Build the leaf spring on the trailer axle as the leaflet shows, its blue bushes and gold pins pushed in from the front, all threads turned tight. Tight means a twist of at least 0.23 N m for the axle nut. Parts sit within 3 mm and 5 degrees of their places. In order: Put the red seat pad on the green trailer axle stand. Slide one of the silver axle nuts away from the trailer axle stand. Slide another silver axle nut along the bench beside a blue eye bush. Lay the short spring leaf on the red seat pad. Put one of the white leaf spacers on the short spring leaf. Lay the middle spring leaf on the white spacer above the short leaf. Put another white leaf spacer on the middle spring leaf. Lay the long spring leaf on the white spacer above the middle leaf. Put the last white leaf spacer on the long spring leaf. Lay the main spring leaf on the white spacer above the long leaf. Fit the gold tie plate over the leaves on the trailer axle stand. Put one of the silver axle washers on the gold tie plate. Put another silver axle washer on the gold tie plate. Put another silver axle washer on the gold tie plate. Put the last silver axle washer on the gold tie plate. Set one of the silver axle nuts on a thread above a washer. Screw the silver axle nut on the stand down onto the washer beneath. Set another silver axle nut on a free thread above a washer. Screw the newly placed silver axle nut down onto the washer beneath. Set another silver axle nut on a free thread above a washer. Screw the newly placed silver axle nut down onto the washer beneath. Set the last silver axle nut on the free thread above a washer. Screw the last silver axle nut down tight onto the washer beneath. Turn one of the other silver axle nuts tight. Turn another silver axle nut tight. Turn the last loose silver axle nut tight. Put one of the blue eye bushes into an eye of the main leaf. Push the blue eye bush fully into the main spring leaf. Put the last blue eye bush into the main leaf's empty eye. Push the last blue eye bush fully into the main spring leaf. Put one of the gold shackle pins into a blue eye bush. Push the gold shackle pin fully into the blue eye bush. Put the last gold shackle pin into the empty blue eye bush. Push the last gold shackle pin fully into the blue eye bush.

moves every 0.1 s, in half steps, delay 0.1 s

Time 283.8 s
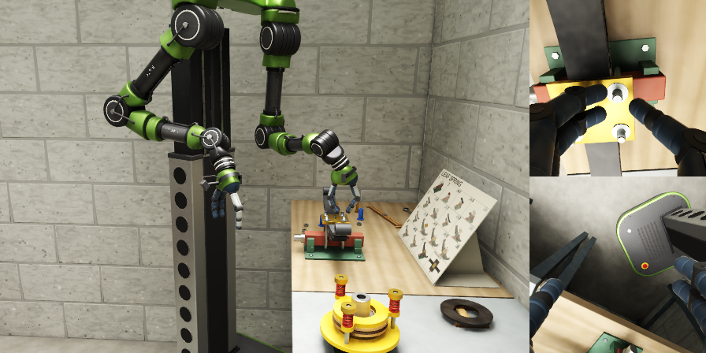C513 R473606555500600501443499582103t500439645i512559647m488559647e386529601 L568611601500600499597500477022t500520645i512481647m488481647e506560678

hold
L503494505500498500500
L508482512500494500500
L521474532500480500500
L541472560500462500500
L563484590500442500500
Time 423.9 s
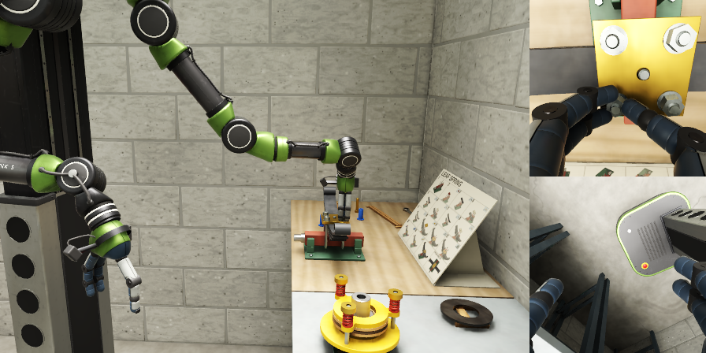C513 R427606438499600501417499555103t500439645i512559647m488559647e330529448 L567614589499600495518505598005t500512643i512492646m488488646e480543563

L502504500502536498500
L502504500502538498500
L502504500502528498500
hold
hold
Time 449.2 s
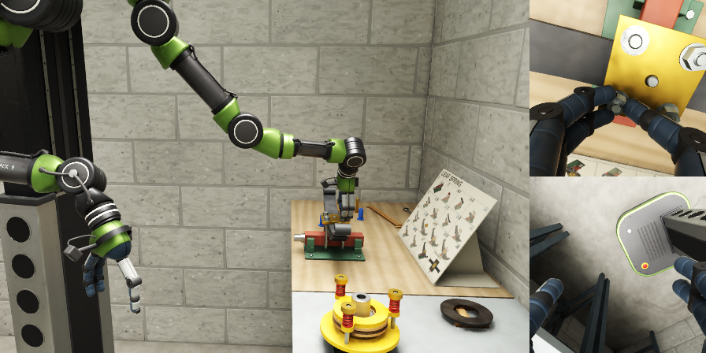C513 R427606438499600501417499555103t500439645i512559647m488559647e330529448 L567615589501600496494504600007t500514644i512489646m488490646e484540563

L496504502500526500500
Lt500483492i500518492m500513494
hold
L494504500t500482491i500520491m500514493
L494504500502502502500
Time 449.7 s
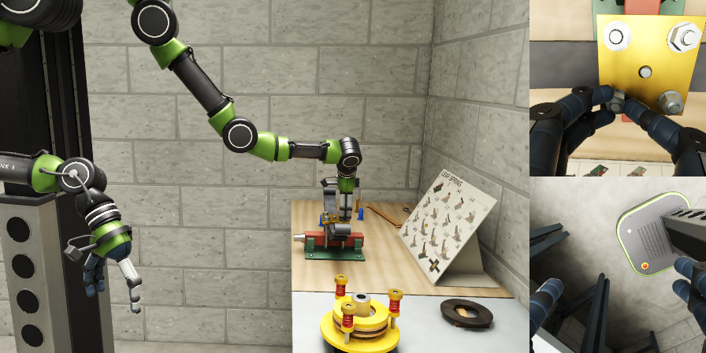C513 R428606438499600501417499555103t500439645i512559647m488559647e330529448 L568615589500600496514504599007t500513644i512488646m488491646e481542563

Lt500480490i500521490m500515492
hold
Lt500484493i500517493m500512495
L494500500t500495498i500506498m500504498
L494498500t500501500i500499500m500499500
Lt500502500i500498500m500498500
L494498500t500503500i500497500m500496500
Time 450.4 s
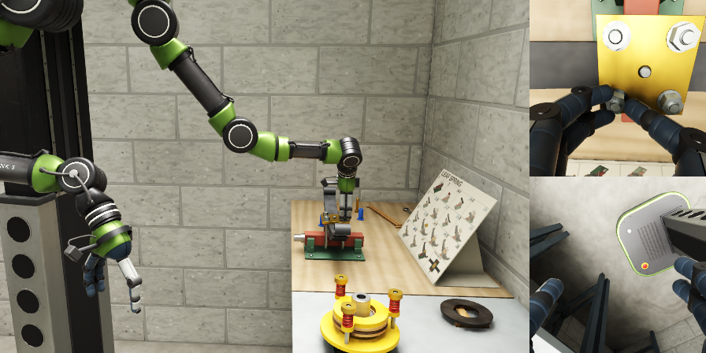C513 R428606438499600501417499555103t500439645i512559647m488559647e329529448 L568614589500600497514503599009t500515644i512487647m488490646e481542563

Lt500504500i500496500m500495500
Lt500507501i500493500m500489501
Lt500504501m500488501
L496496500t500503501i500496500m500490500
L498490500500496500500t500502501i500499500m500497500
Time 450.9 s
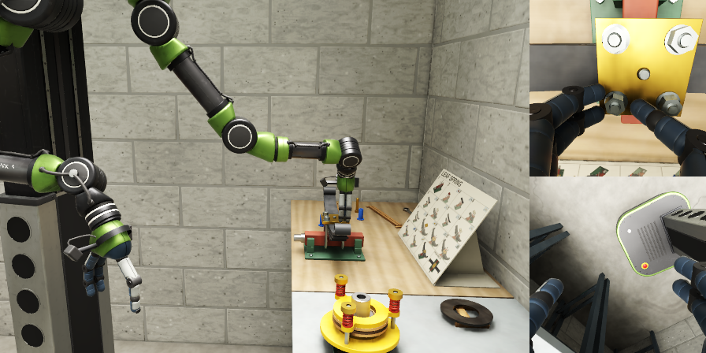C513 R427605438499600501417499555103t500439645i512559647m488559647e329528448 L567614590499600497514503599024t500521645i512480647m488479647e481543563

L498486500500488500500m500501500
L498486498500462498500
L496492498500440500500
L496502498500440500500
L498508500500456500500t500496500i500504500m500504500
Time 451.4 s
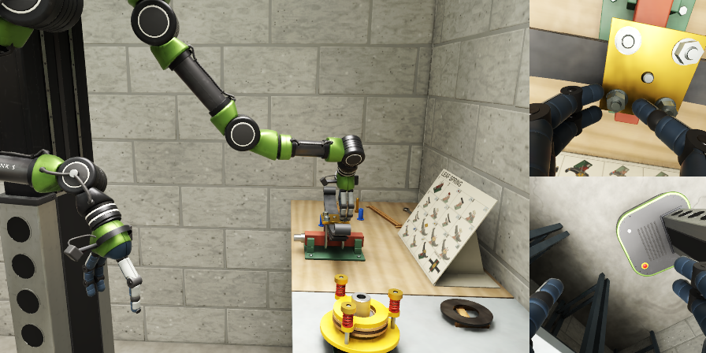C513 R428606438499600501417499555103t500439645i512559647m488559647e330529448 L567613589500600497492503600026t500522645i512479647m488479646e483541563

L496510500500478500500t500495500i500505500
L496506500500490500500i500505500m500505500
Lt500495500i500505500m500505500
Lt500501500i500505500m500505500
L498500498t500501500i500505500m500505500
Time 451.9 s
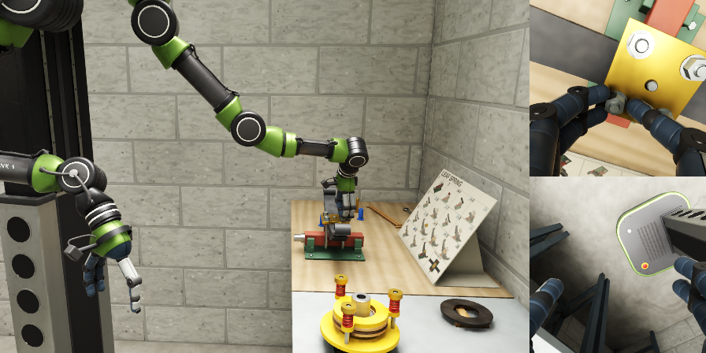C513 R427606438499600501417499555103t500439645i512559647m488559647e329529448 L567614590501600497477503597015t500516645i512485647m488484646e487538563

Lt500502500i500505500m500500501
Li500505500m500499500
Li500506500
Li500506499
Li500502499m500501499
Lt500485494i500513494m500513495
Lt500472485i500523487m500524489
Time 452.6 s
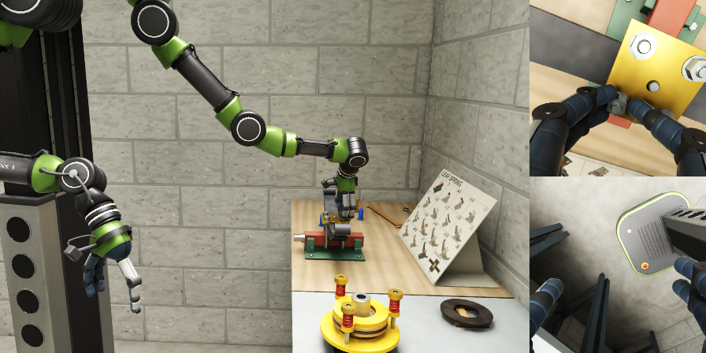C513 R427606438499600501417499555103t500439645i512559647m488559647e330529448 L567614589501600497478503597013t500518645i512491647m488485647e487538563

Lt500465477i500531481m500530484
Lt500467478
Lt500468479i500531481
hold
Lt500469480
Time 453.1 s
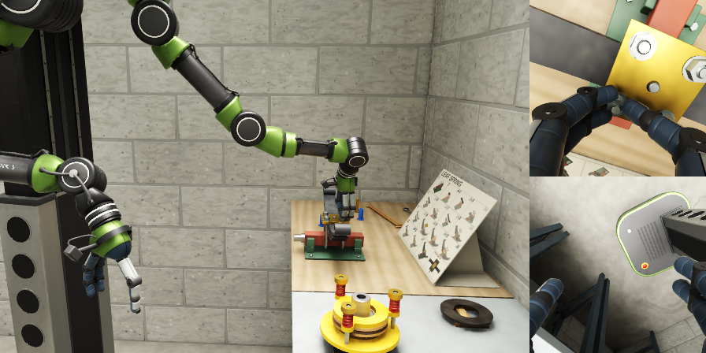C513 R427606438499600501417499555103t500439645i512559647m488559647e329529448 L567614589501600496478504597006t500513643i512492647m488488646e487538563

Li500531480
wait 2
L498500500502506500500
L500504500502514500500
L500504502502534500500
L500504502504552500500
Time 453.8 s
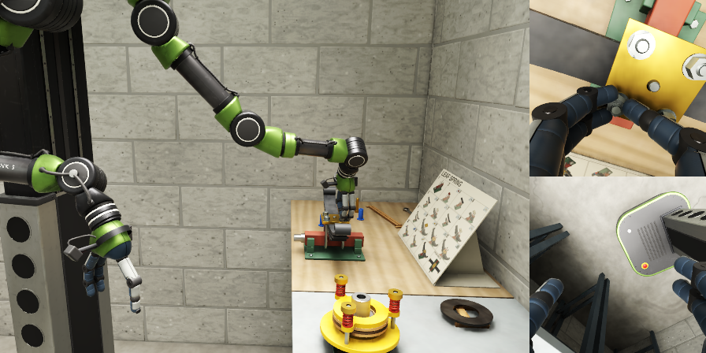C513 R427606438499600501417499555103t500439645i512559647m488559647e330529448 L567614589501600495482505598006t500513643i512492647m488489645e486538563

L500504502504560500500
L498504502504554500500
L498504502504536500500i500534479
L496506502504520500500
Lt500470482i500536478
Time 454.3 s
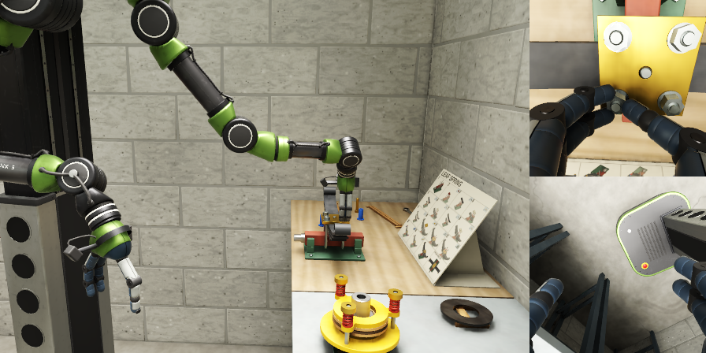C513 R427606438499600501417499555103t500439645i512559647m488559647e330529448 L567614589500600496515504599006t500512642i512489647m488490646e481542563

hold
hold
L496506500502518502500
L496506500502536502500i500537476
L496506500502548500500
L496506500502550500500t500471483i500538475m500521487
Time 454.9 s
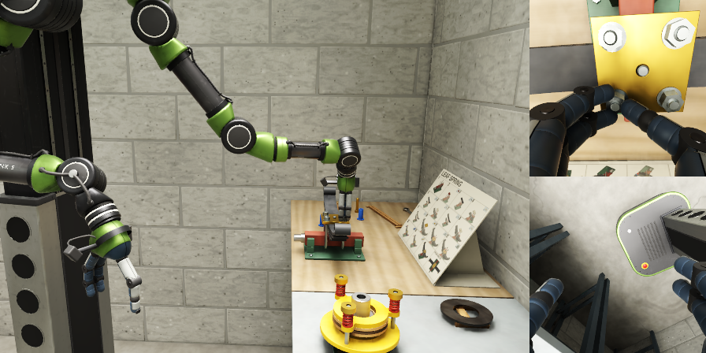C513 R427606438499600501417499555103t500439645i512559647m488559647e330529448 L568614589499600496523504597003t500512642i512488648m488494644e480543563

L494510500502536500500t500475484i500535479m500518489
hold
hold
L494510500500504502500
hold
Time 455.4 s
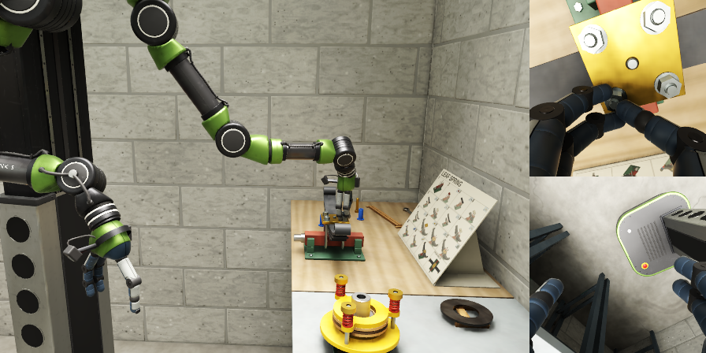C513 R427606438499600501417499555103t500439645i512559647m488559647e330529448 L568614589499600497544503590000t500507640i512487648m488501641e476546563

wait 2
L494506500t500478487i500533481m500511493
L494504500t500491496i500518490m500498499
Lt500508504i500499497m500483505
Lt500515506i500493498m500478506
Lt500518506i500492498m500478506
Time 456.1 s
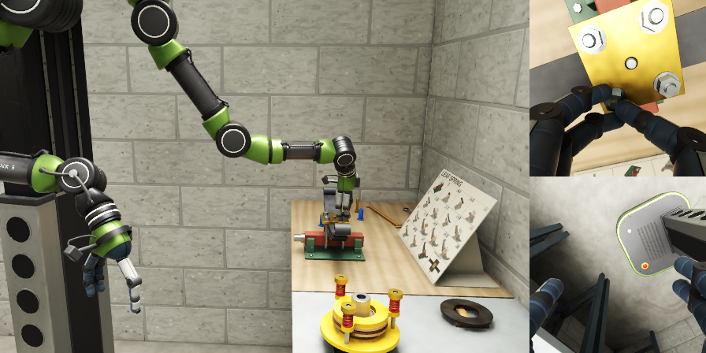C513 R428606438499600501417499555103t500439645i512559647m488559647e330529448 L568614590499600497545503589000t500507640i512486648m488499641e476546563

Lt500516504i500493499m500480505
L496500500t500505501i500497500m500489502
L496496500t500501501m500498501
L496490500500490500500i500501501m500503500
L496486500500476500500t500499500
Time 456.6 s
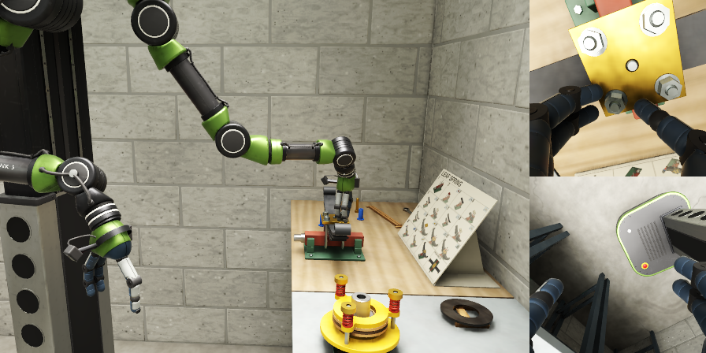C513 R427606438499600501417499555103t500439645i512559647m488559647e330529448 L567614589499600497545503589030t500524646i512478646m488475647e476546563

L496486500500444500500
L496494498498420500500t500499500
L498504498500422500500t500499500
L498512498500444500500t500495500i500505500m500505500
L498510500t500494500i500506500m500506500
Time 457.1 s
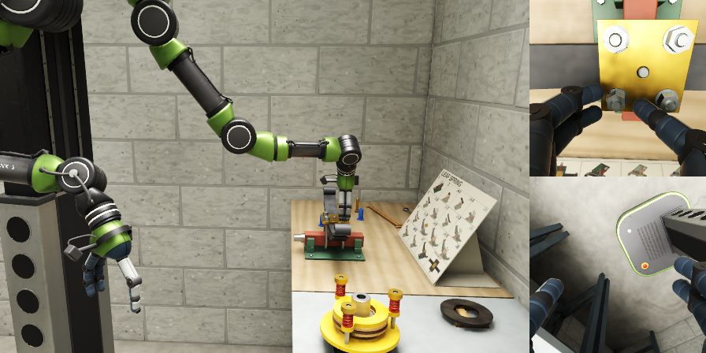C513 R428606438499600501417499555103t500439645i512559647m488559647e330529448 L567613589500600496509504600027t500523646i512479647m488478647e481542563

Lt500494500i500506500m500506500
L496502500500498500500t500494500i500506500m500506500
Lt500494500i500506500m500506500
Lt500499500i500501500m500506500
Lt500493497i500506497m500506497
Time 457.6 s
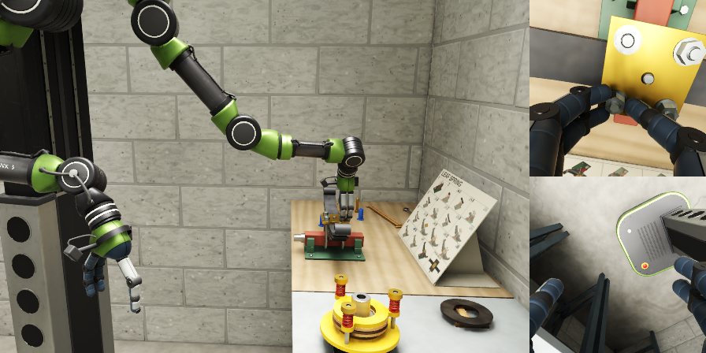C513 R427606438499600501417499555103t500439645i512559647m488559647e329529448 L567614590500600497497503600011t500514646i512486647m488486647e483540563

Lt500479489i500517492m500517492
Lt500466478i500527485m500527485
Lt500464475i500529484m500530483
hold
Lt500466476m500530482
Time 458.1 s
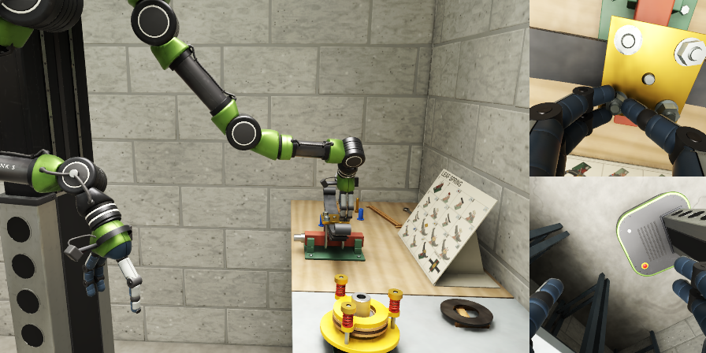C513 R428606438499600501417499555103t500439645i512559647m488559647e330529448 L567614589500600496497504600006t500512644i512489646m488488647e484540563

L498498498
Lt500466477
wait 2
L498502498502504500500
L498504498502512500500
L498504498502534500500
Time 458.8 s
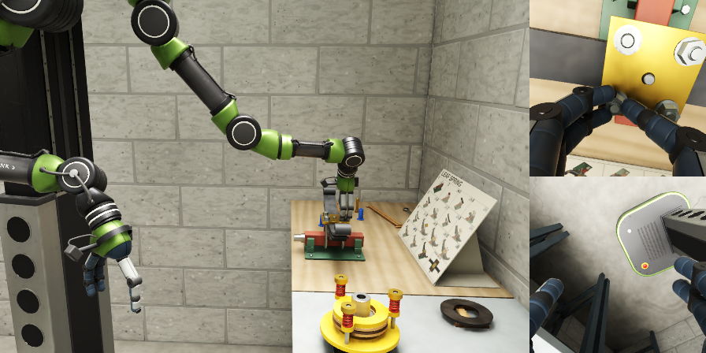C513 R428605438499600501417499555103t500439645i512559647m488559647e330529448 L567614590500600495498505600006t500511644i512489646m488488646e484540563

L500504498504552500500
L500504500504560500500
L498504500504554500500
L498504500502536500500i500531482m500529483
L496504498502520500500
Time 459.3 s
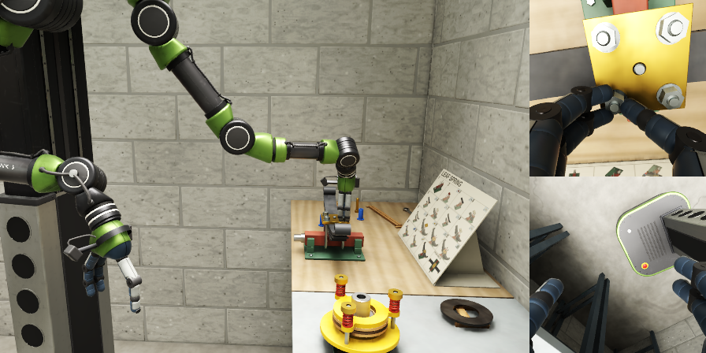C513 R427606438499600501417499555103t500439645i512559647m488559647e330529448 L568615589499600496531504595006t500511644i512487647m488490646e479544563

hold
hold
hold
L496504498504518500500
L496504498504536500500
L496504498502550500500
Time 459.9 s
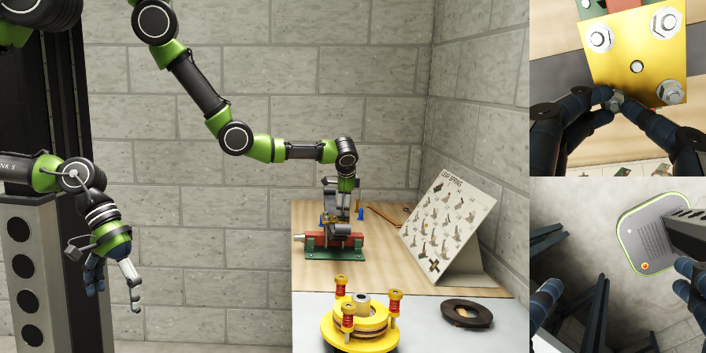C513 R428606438499600501417499555103t500439645i512559647m488559647e330529448 L568615589499600496536505593006t500511644i512487647m488490646e478545563

L496504500502550498500i500533481m500527484
L496504500502538498500
L494504500
hold
hold
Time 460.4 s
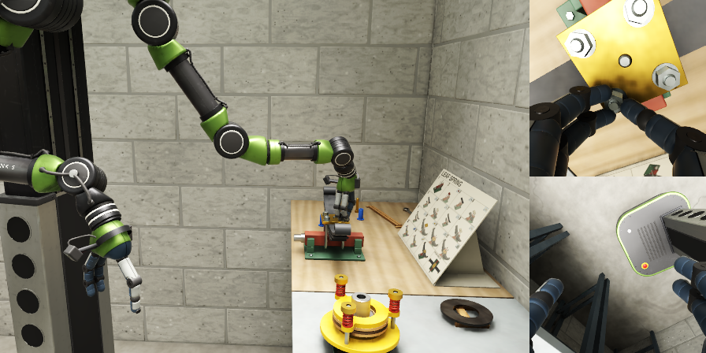C513 R428606438499600501417499555103t500439645i512559647m488559647e330529448 L568614589498600496560505580005t500511644i512486647m488492646e474547563

hold
L494504500502514500500t500467478i500535480m500525485
L494504500502526500500
L494504500502536498500
L494504500504538498500
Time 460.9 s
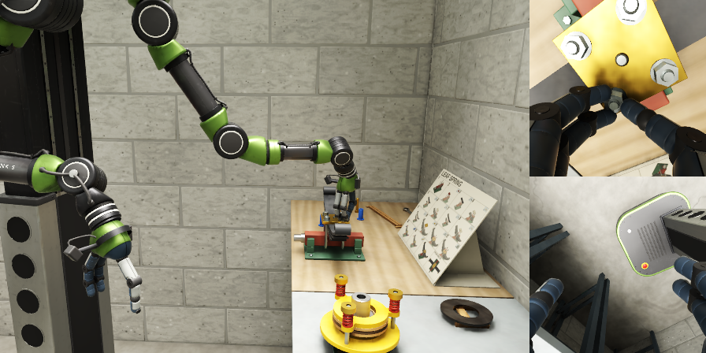C513 R428606438499600501417499555103t500439645i512559647m488559647e329529448 L568614589497600496567505574005t500511644i512486647m488493645e474547564

L492504502504528498500
Lt500469480i500536479m500510493
hold
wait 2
Rt500509500i500492500m500492500 L492502502t500484492i500520492m500505497
Rt500513500i500488500m500488500 L492500500t500499500i500501500m500501500
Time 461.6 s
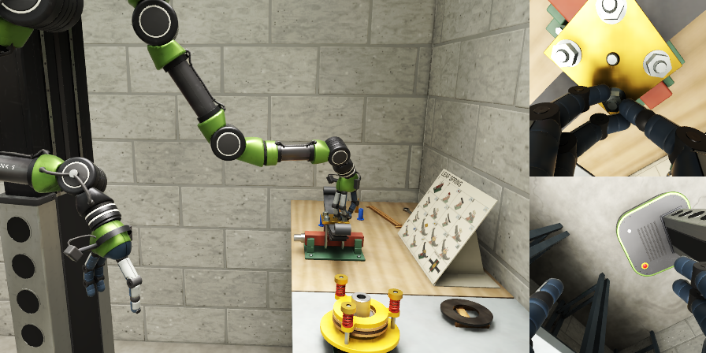C513 R428606438499600501417499555103t500439645i512559647m488559647e329529448 L568614589497600498577503563000t500510643i512485647m488505639e472548564

Rt500513500i500488500m500488500 L492498500t500501500i500499500m500499500
Rt500513500i500488500m500488500 Lt500502500i500497500m500497500
Rt500513500i500488500m500488500 Lt500502499i500496500m500496500
Rt500512500i500488500m500488500 Lt500507500i500494500m500485503
Rt500512500i500488500m500488500 L496498502t500509501i500496499m500478506
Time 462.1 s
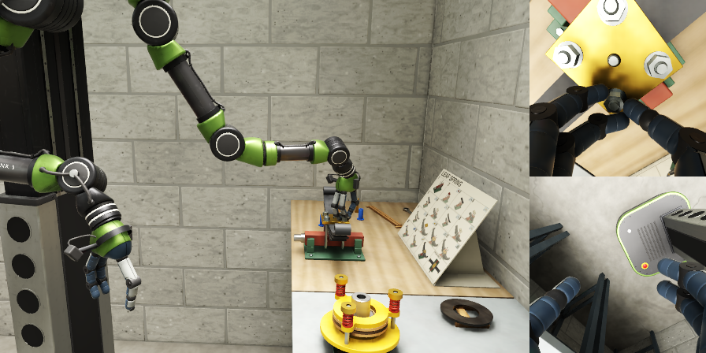C513 R428606438499600501417499555068t500458645i512543647m488543647e329529448 L568614589498600498578503563004t500514644i512482647m488504639e471549564

Rt500512500i500488500m500488500 L496490502t500508502m500473508
Rt500512500i500488500m500488500 L496456502t500503501m500474507
Rt500504500i500496500m500496500 L496418502t500500501m500479505
Rt500508498i500493498m500493498 L498384500m500497501
Rt500503500i500496500m500496500 L496382500m500505500
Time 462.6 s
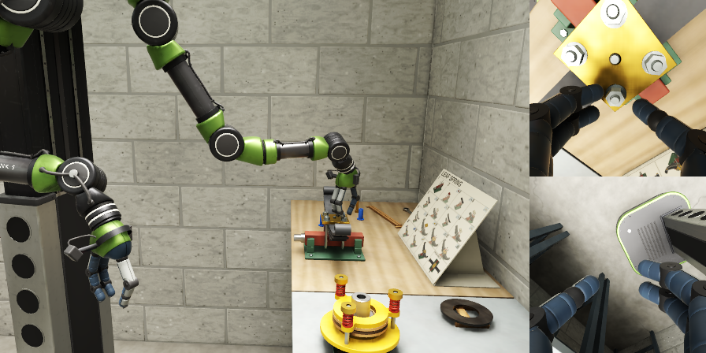C513 R428606438499600501417499555035t500474645i512527647m488527647e330529448 L568608589498600498578503563029t500522645i512479646m488473647e471549564

Ri500495500m500495500 L496414498m500508499
Rt500503500i500498500m500498500
Rt500516494i500488496m500488496
Rt500504499i500496499m500496499 Lm500501500
Rt500496502i500501501m500501501
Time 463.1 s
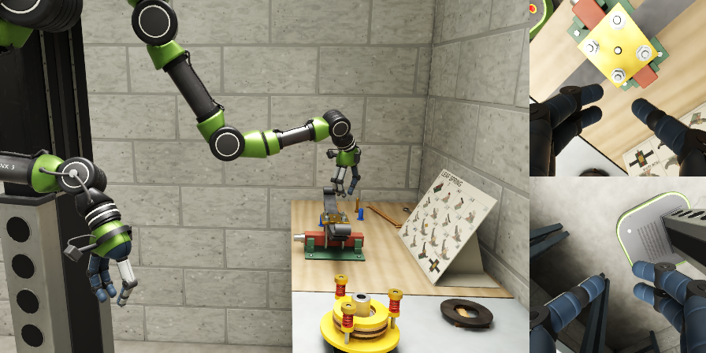C513 R427606438499600501417499555021t500482644i512520645m488520645e330529448 L568593589498600498578503563026t500522646i512478646m488479646e471549564

hold
Rt500494502 L498498500
hold
R496500498
hold
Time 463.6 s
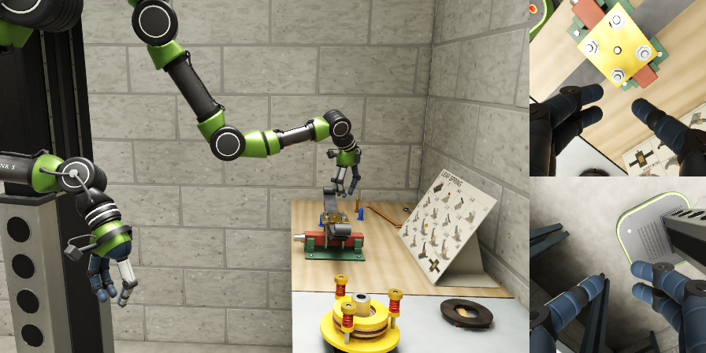C513 R428606438499600501417499555025t500478646i512521646m488520646e330529448 L568593589497600498578503563026t500522646i512478646m488479646e471549564

R496500498
hold
hold
hold
B501503503
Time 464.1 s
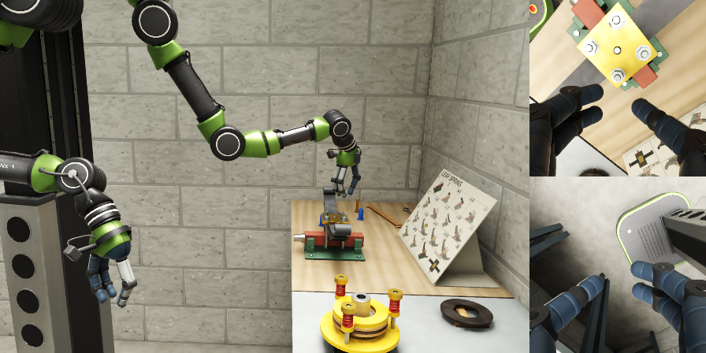C513 R427606438499600501417499555026t500478646i512521646m488521646e329528450 L568593589497600498578503563026t500522646i512478646m488479646e471549564

B505511513
B509523528
L502504506498500500500i500501500 B514535543
B518546555
L506508514 B521554565
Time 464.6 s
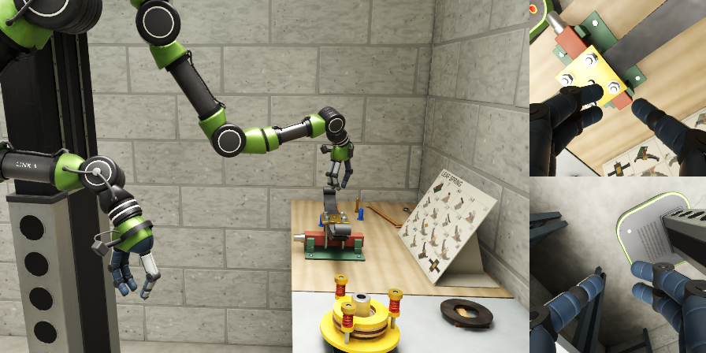C513 R439606449499600501412499548026t500478646i512521646m488521646e338528452 L565592612498600499572503570026t500522646i512479646m488479646e472549576

L504504508 B522560572
B523563575
B523564575
B522561572
B520555566
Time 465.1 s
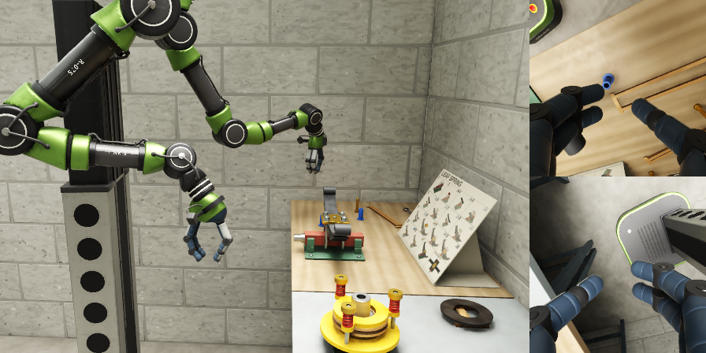C513 R469606493499600500403499524026t500478646i512521646m488521646e369528469 L549593683498600497552503586025t500522646i512479646m488479646e468549622

B517546557
B514536545
B510525531
B505513516
hold
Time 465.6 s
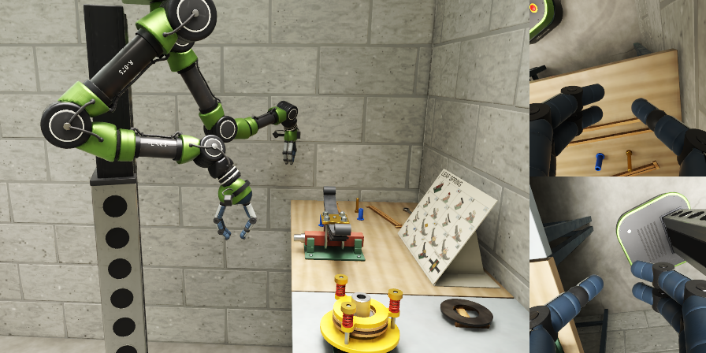C513 R481605525499600500400499507026t500478646i512521646m488521646e389528485 L528593725499600496537504593025t500522646i512479646m488479646e457549653

hold
hold
hold
hold
hold
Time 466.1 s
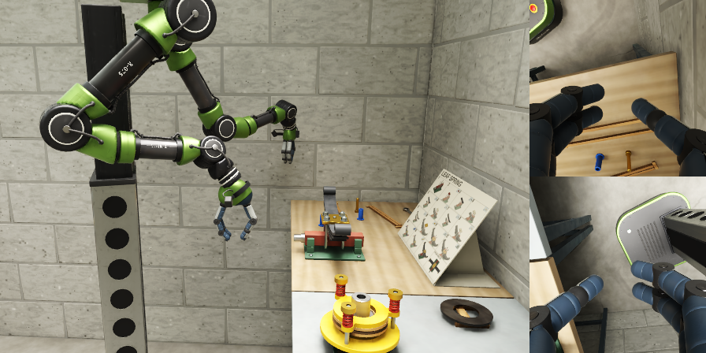C513 R481606523499600501400499507026t500478646i512521646m488521646e390528486 L528592724499600497536503593025t500522646i512479646m488479646e457549655

hold
hold
hold
R511500510500498500500
R529500528500494500500
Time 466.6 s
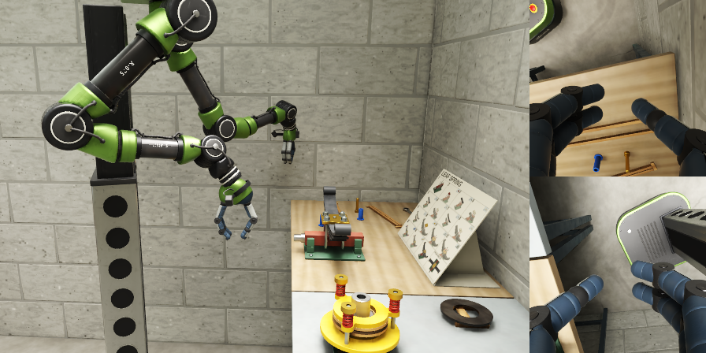C513 R481606524499600500400499507026t500478646i512521646m488521646e390528486 L528593725499600497536503593025t500522646i512479646m488479646e457549655

R559500561500488500500
R582502587500482500500
R601502611499478502500
R610500620499476502500
R613498623501476503500
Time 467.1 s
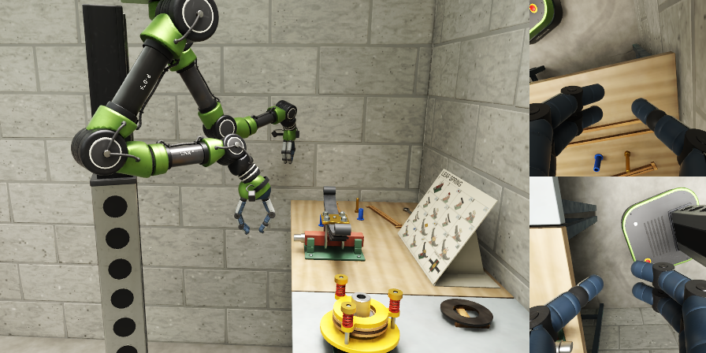C513 R495606539499600499400499496026t500478646i512521646m488521646e407542485 L528593725499600497536503593025t500522646i512479646m488479646e457549655

R615498624502474501500
R613500623502474501500
R615500624500474500500
R615500624500476500500
R615498624500476500500
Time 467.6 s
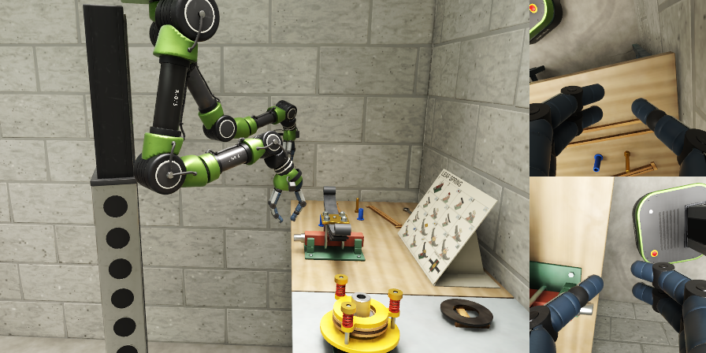C513 R520606566497600499402497478026t500478646i512521646m488521646e435558505 L528593725499600497536503593025t500522646i512479646m488479646e457549655

R616498622502476501500
R614498621502476501500
R611498618503476499500
R603498612501476498500
R583498588501482498500
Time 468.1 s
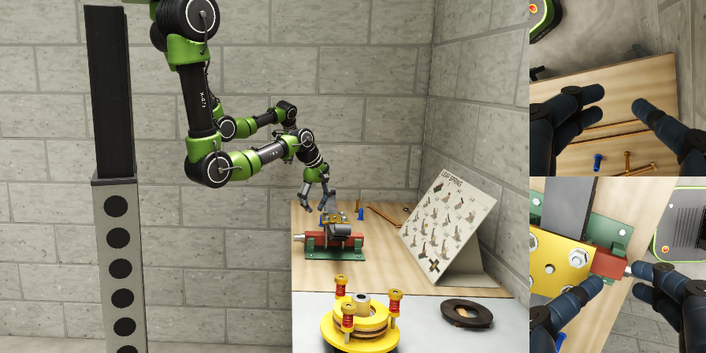C513 R544607592496600498408496461026t500478646i512521646m488521646e462560527 L528593725499600497536503593025t500522646i512479646m488479646e457549655

R559498561501486498500
R531498531
hold
R502498501
hold
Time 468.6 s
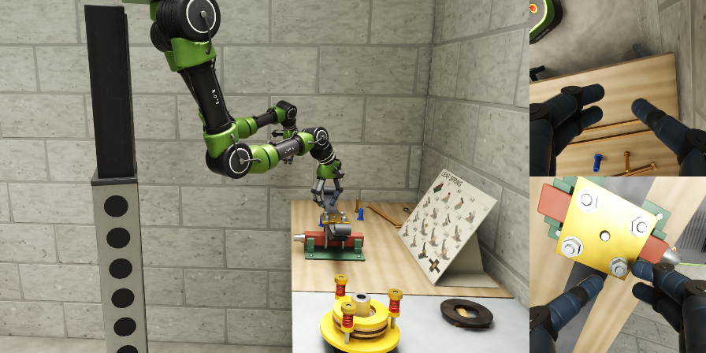C513 R554607603497600498411496454026t500478646i512521646m488521646e475556538 L528593725499600497536503593025t500522646i512479646m488479646e456549655

hold
hold
R498510499502510501500
R498520499502518501500
R496530498502522501500
R496534498500518500500
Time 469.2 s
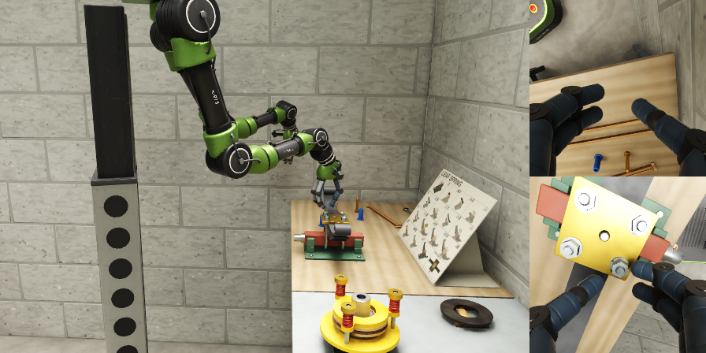C513 R554608603497600499409497458026t500478646i512521646m488521646e475556539 L528593725499600497536503593025t500522646i512479646m488479646e456549655

R496532498500512500500
R498528499
hold
R499508497
hold
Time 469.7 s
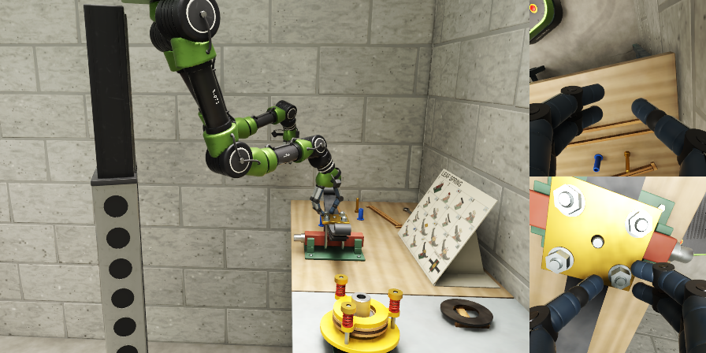C513 R554614603497600499406497466025t500478645i512521646m488521646e475556539 L528593725499600497536503593025t500522646i512479646m488479646e456549655

Rt500504500i500496500m500496500
hold
Rt500504500i500495500m500495500
Rt500504500i500495500m500495500
Rt500504500i500501500m500495500
Rt500504500m500495500
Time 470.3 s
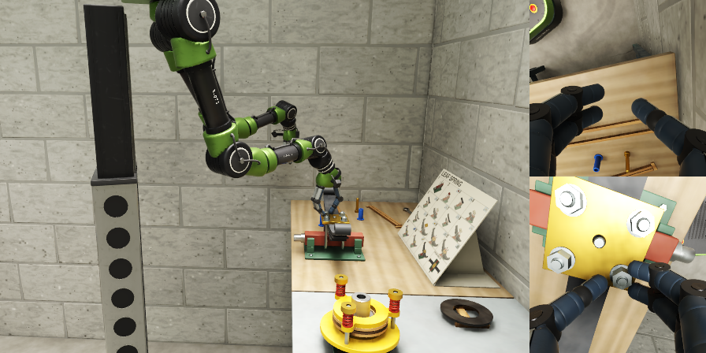C513 R554614603497600499406497466017t500482645i512517647m488516646e475556539 L528593725499600497536503593025t500522646i512479646m488479646e457549655

Rt500504500m500495500
Rt500504500m500495500
Rt500504501m500495500
Rt500504501i500499500m500494500
Rt500499500m500494499
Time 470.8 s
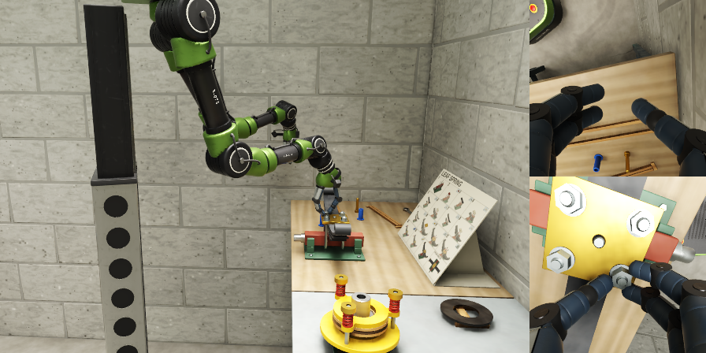C513 R554614603497600499406497466010t500487645i512519647m488510647e475556539 L528593725499600497536503593025t500522646i512479646m488479646e457549655

Rt500514493i500488496m500488494
Rt500528483i500477490m500477487
Rt500537473i500470485m500470481
Rt500535475m500472483
Ri500470485m500479487
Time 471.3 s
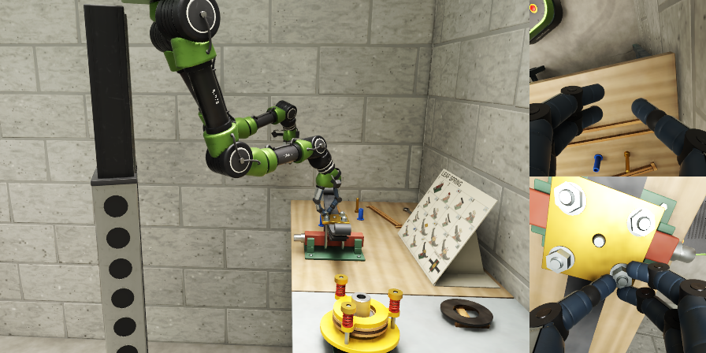C513 R554615604497600499406497466002t500491644i512516646m488502644e475556539 L528593725499600497536503593025t500522646i512479646m488479646e456549655

Rt500530479m500488492
Ri500470484
hold
hold
hold
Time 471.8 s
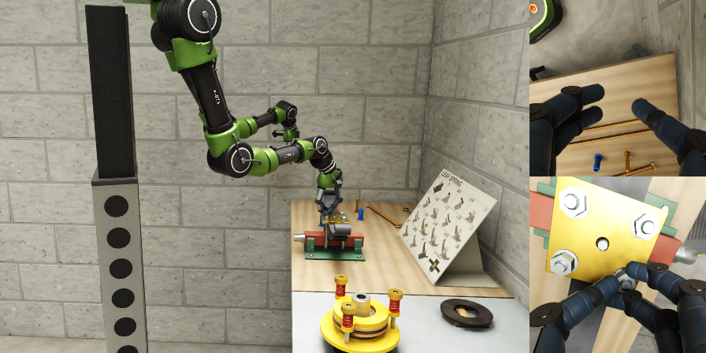C513 R555615603497600499406497466000t500493642i512516646m488492639e475556539 L528593725499600497536503593025t500522646i512479646m488479646e456549655

R490496497t500516491i500484493m500494496
R490492497t500499500i500499500m500499500
Rt500499500i500502500m500501500
Rt500498500i500503500m500503500
Rt500499499i500504500m500505500
Rt500494500i500508500m500516503
Rt500492501i500508500m500523506
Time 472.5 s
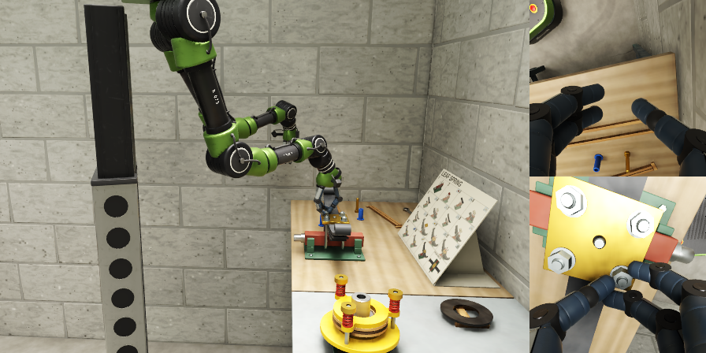C513 R554614603497600499406497466000t500489643i512518646m488492638e475556539 L528593725499600497536503593025t500522646i512479646m488479646e456549655

R497496496t500492502i500504500m500523507
R498490495t500494502i500499501m500521507
R498486495i500496501m500515505
R499486497m500506502
Ri500498500m500501500
